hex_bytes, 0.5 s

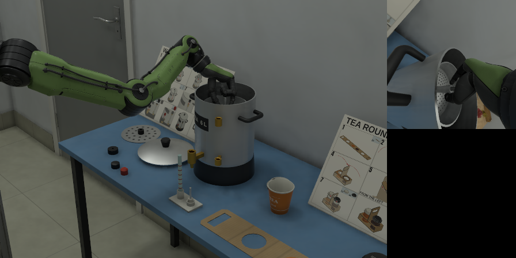R 97 776 1755, 16 88 -45, 95 -1 32, 16, tips 15 25 124, 15 68 125, 7 44 74, -10 40 66. Base. Camera 1026, 0 44 90, 100 1 0

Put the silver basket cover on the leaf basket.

6B48025827DF80C7C8B6A7FE7907FF806874801800800800800800800800800800
